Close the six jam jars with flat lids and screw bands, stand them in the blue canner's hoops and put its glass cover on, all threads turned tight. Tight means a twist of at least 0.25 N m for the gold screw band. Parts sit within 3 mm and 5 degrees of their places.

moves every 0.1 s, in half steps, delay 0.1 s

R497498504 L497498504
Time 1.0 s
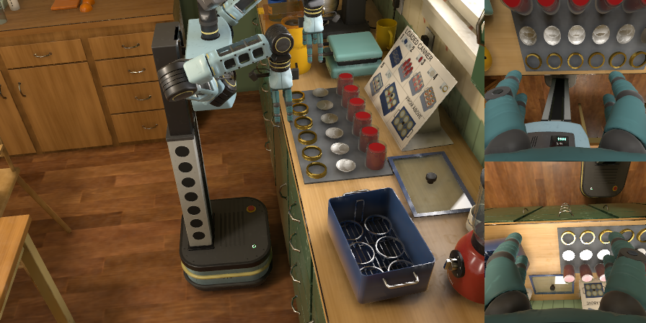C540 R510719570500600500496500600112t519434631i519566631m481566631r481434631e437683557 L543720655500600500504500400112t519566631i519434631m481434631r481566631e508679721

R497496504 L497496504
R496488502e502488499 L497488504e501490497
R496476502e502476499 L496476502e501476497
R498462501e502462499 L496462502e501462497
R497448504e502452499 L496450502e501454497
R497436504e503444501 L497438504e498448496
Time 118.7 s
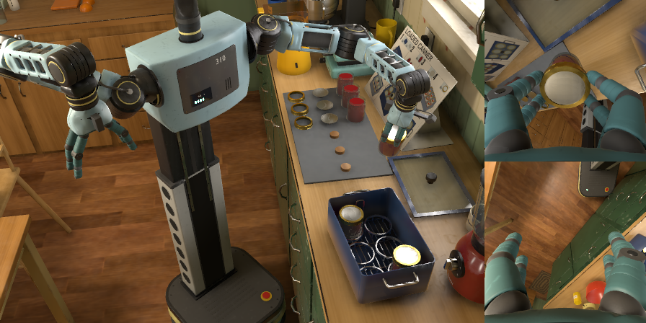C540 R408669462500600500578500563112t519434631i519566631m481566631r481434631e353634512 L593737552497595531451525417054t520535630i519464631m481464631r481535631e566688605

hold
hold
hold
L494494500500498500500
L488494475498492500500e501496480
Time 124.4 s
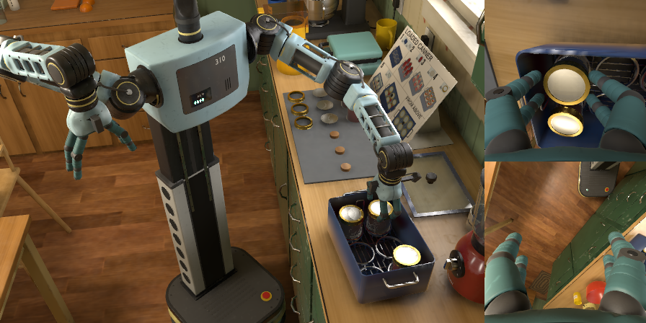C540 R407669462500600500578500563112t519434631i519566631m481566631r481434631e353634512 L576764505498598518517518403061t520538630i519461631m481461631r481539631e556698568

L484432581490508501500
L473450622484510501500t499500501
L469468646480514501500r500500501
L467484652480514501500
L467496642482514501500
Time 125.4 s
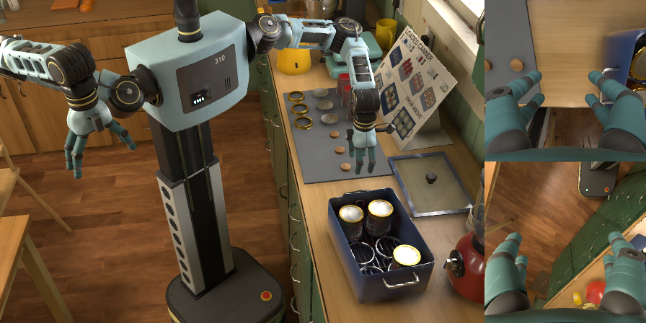C540 R408669462500600500578500563112t519434631i519566631m481566631r481434631e353634512 L568756543501600500505500400061t519538631i519461631m481461631r481538631e563690618

hold
hold
hold
B498501500
B493505500
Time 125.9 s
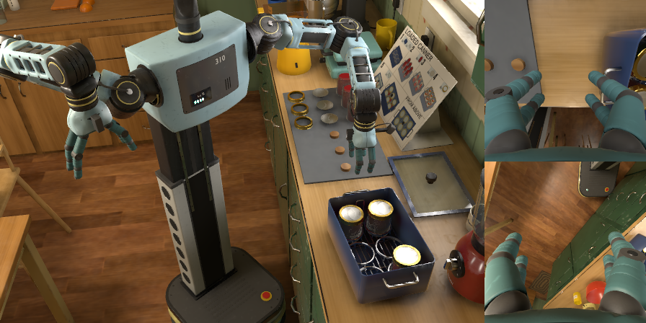C540 R408669462500600500578500563112t519434631i519566631m481566631r481434631e353634512 L568756543500600501505501400061t519538631i519461631m481461631r481538631e563690618

B485511500
B476517500
B468522500
B461527500
B455531500
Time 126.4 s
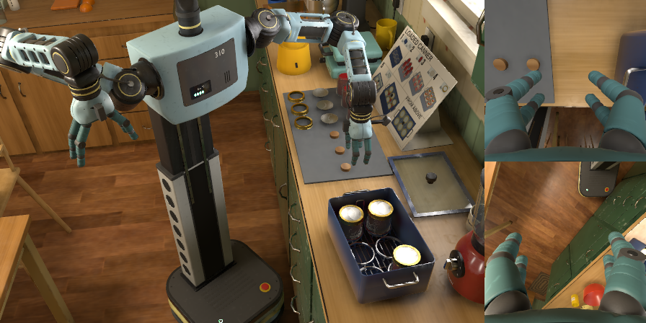C540 R406670475500600500578500563112t519434631i519566631m481566631r481434631e352634524 L566756556500600501505501400061t519538631i519461631m481461631r481538631e562689630

B450534500
L500500500 B446537500
B443539500
B442540500
B441540500
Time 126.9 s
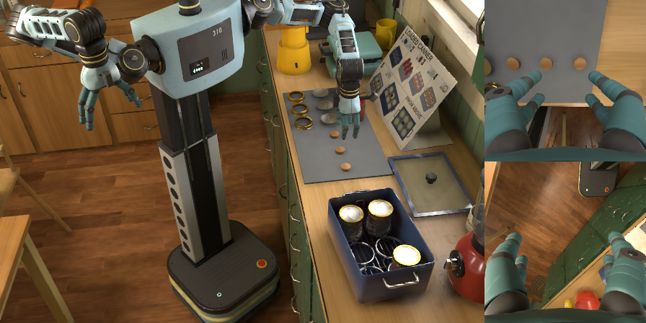C540 R404670508500600500578500563112t519434631i519566631m481566631r481434631e349634555 L564756589500600501505501400061t519538631i519461631m481461631r481538631e560690661

B442540500
B444539500
B448536500
B453533500
B458529500
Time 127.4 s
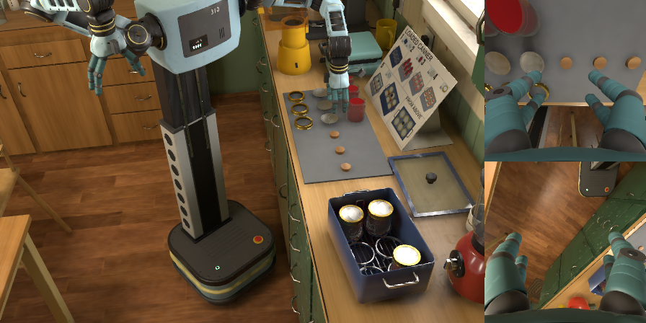C540 R401669544500600500578500563112t519434631i519566631m481566631r481434631e347634590 L561756625500600500505500400061t519538631i519461631m481461631r481538631e557690697

B464524500
B472519500
B480514500
B488508500
hold
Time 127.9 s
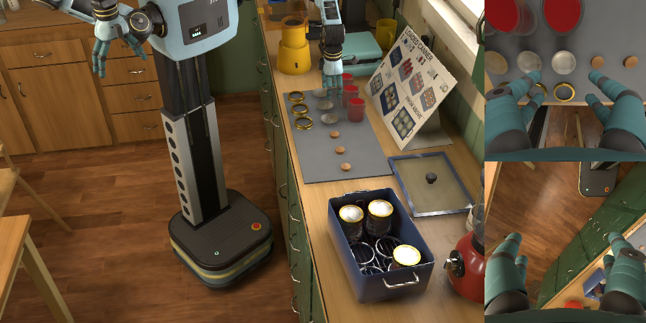C540 R399669564500600500578500563112t519434631i519566631m481566631r481434631e345634611 L559756644500600500505500400061t519538631i519461631m481461631r481538631e555690718

hold
hold
hold
hold
hold
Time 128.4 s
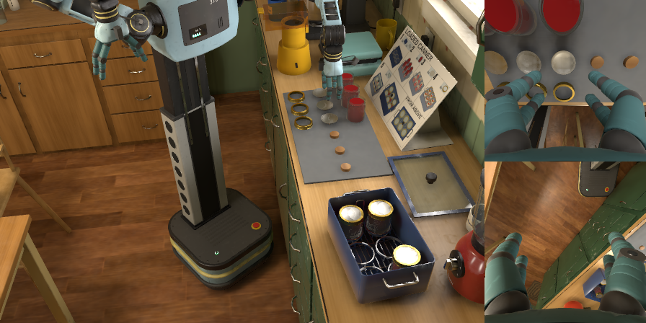C540 R400670562500600500578500563112t519434631i519566631m481566631r481434631e345634612 L559756643500600501505501400061t519538631i519461631m481461631r481538631e555690719

L498524506
L498550504
L498580504
L498590506498500500500
L495582508
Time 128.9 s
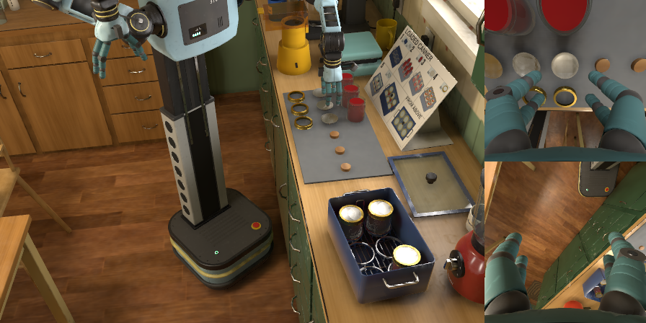C540 R399669563500600500578500563112t519434631i519566631m481566631r481434631e345634612 L559765644500600501505501400061t519538631i519461631m481461631r481538631e554692718

L495564508
L495538508
L498516504
hold
hold
